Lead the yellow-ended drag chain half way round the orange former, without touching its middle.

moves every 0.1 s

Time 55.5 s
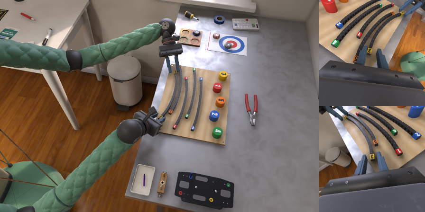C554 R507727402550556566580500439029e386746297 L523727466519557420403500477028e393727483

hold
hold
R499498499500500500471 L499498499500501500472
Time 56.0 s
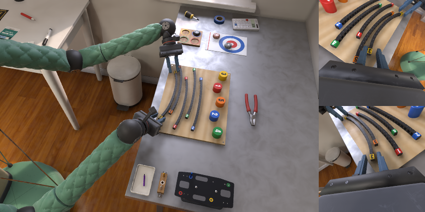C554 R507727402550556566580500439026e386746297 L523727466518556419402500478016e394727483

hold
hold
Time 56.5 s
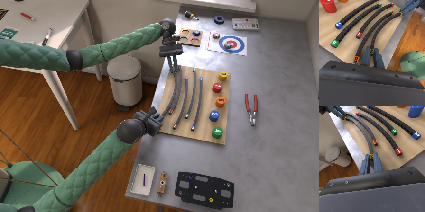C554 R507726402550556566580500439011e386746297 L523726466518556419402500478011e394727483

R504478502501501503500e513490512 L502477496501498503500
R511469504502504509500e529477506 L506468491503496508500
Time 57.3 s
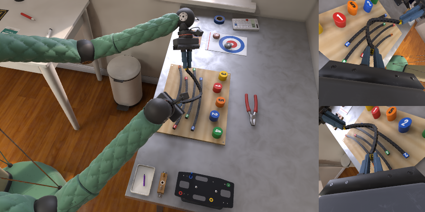C554 R528707407538567564567528431011e414719301 L539707454508568427411473465011e414709481

R548489507499506502500e535448512 L538489471503494501500
R548492506498506500500e531449517 L538492472502494499500
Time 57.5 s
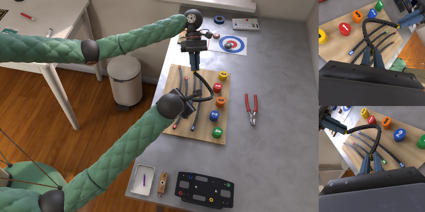C554 R538706409539569562563529428011e421709303 L547706448510570429413472461011e421705476

R543494504497505499500e526452518 L535494475502494499500
R536497504498505499500e523455517 L531497479502494499500
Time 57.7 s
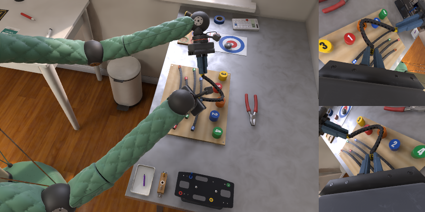C554 R548705410541570559560528425011e426700305 L555705443512570430414472457011e426701471

R527497501498504499500e516463516 L522497485
R517497500499503499500 L513497491501497499500
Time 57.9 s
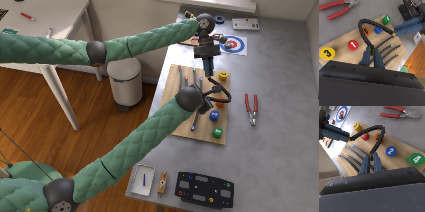C554 R554705411543571557558527423011e430693307 L561705440515571431415473454011e430699468

R507498500 L506497494
L502498497
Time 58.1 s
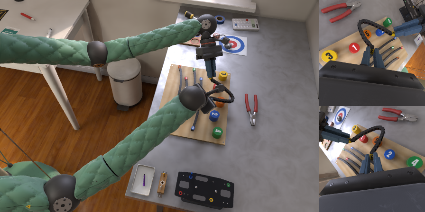C554 R556705411544571556557526422011e430691308 L562704439516572432416474452011e431698467

hold
R499498499500500500500
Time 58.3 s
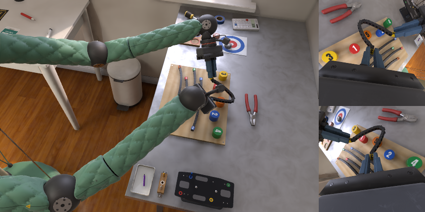C554 R557705411544570556557526422011e430691308 L563704439516572432416474452011e431698467

L498498499
hold
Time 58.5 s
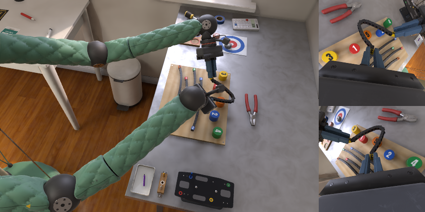C554 R557705411544571556557526422011e430691308 L563704438516572432416474452011e431698467

L499498499
L499498499
R498497499
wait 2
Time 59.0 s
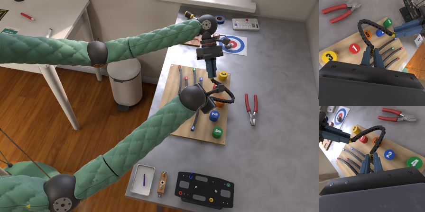C554 R557705411544571556557526422011e430691308 L563705438516572432416474452011e431698467

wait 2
R499498499
R501500497 L500501497500500499500
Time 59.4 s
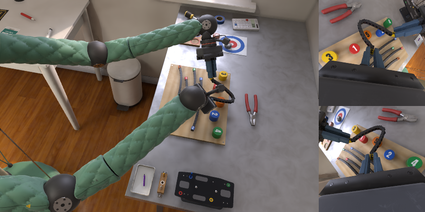C554 R557705411544571556557526422011e430691308 L563705438516571432416474452011e431698467

R502505496500500499500 L502506495500500498500
R501513495499500496500 L501514495499500496500
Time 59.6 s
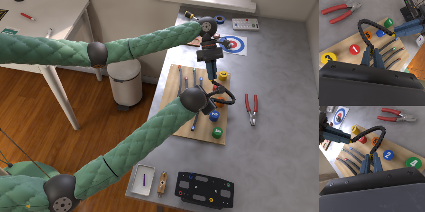C554 R558707410544570556557525422011e430691308 L564707437517571432415475453011e431699466

R499521497499500494500 L499520497498499494500
R494522502499500493500 L493522497498499493500
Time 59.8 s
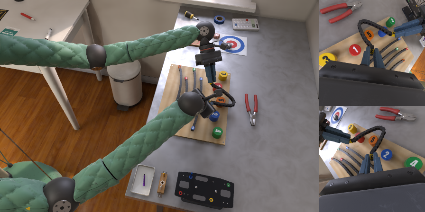C554 R557712410548569555559522422011e429694307 L563712437521569431415478452011e429702466

R489520508499500492500 L487520496498500492500
R486515512499500492500e494511503 L483516495498500492500
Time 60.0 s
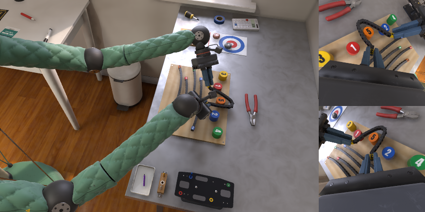C554 R555716412552566554560518422011e427698306 L560716436525567430414483453011e425708467

R485514514499500493500e498505500 L481514494498500492500
R487510513499500493500e499502503 L483511494499500493500
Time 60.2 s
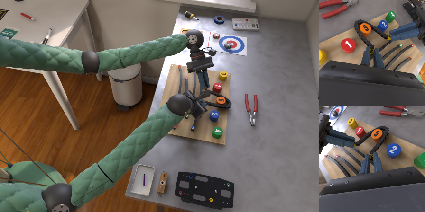C554 R552719415555564553560514421011e426701304 L557719435529565429413487453011e419714468

R488510512499500494500 L484510495499500494500
R490508509499500494500 L488507496498500494500
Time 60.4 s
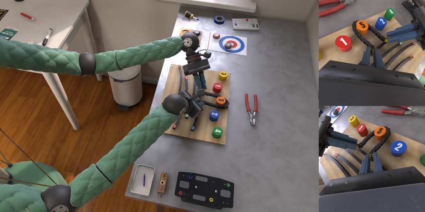C554 R550721417558562553561511421011e425702303 L554722434532563429412491453011e415718469

R492506507499500494500 L491507497498500495500
R495503503499500495500 L495503497499500496500
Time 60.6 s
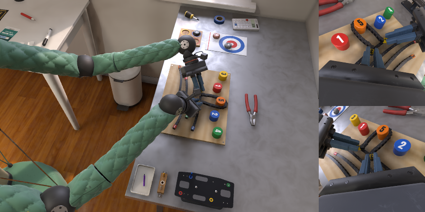C554 R549723419561560552561507421011e424705303 L553723434534561428412493453011e412722469

R497502501499500497500 L497500498500500497500
L498499499500500498500
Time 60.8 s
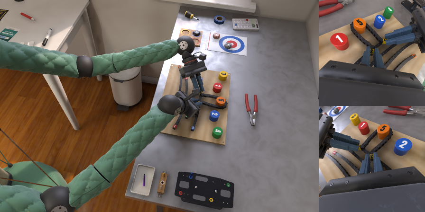C554 R549724419562559552561506421011e423705303 L552724433535560428412495453011e411723469

hold
hold
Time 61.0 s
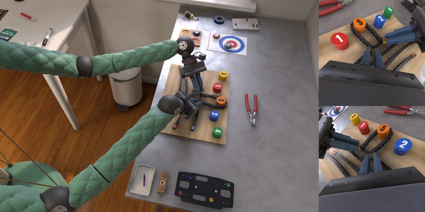C554 R549724419562559552561506421011e423706303 L552724434535560428412495453011e410723469

hold
R498498500500500500522 L499498499500500500522
hold
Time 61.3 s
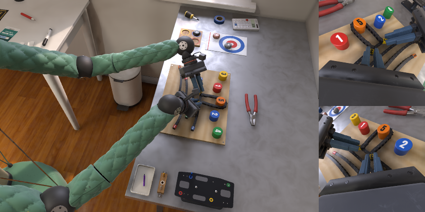C554 R549724419562559552561506421019e423705304 L552724433535560428412495453013e410723469

hold
hold
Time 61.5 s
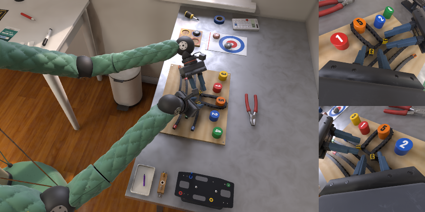C554 R549724419562559552561506421033e423706304 L552724433535560428412495453033e410723469

hold
hold
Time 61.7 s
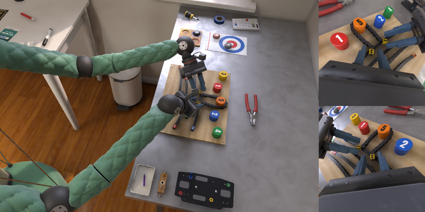C554 R549724419562559552561506421033e423706304 L552724433535560428412495453033e410723469

R498495498 L498495500
R497490497 L497490501
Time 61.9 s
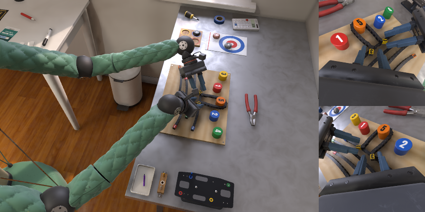C554 R549723419562559552561506421033e423706303 L552723434535560428412495453033e410723469

R494481495 L496481505
R490472492 L494471510
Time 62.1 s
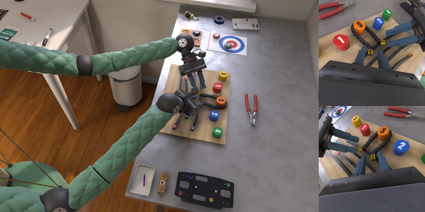C554 R547719418562559552561506421033e423705302 L551719435535560428412495453033e410722470

R486465488 L492464516
R482462484 L489462520
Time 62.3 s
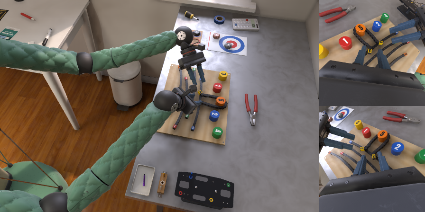C554 R544712415562559552561505421033e424705298 L550712439535560428412495453033e410720472

R479463483 L487463523
R479468482 L487467523
